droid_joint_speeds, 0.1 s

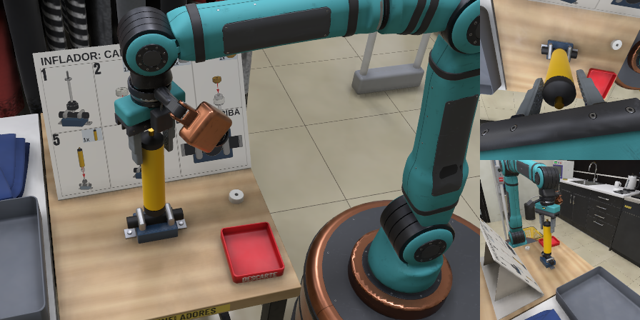R joints -13 2 93 0 84 -113, 667 136 997, 0 0 -100, -81 -58 0, 52. Camera 588 946 1742, -7 -73 -69, -100 3 6

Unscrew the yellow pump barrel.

[0.00, -0.01, 0.02, 0.01, 0.00, 2.15, 0.53]
